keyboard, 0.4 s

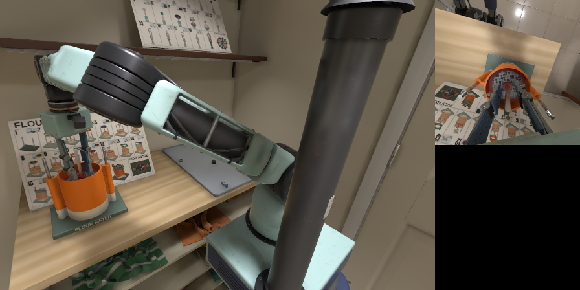R -394 334 526, 0 100 0, -37 0 -93, 35. Base. Camera 499, 2 40 92, 100 -6 0

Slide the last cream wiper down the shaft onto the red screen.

> d3 r80 w2
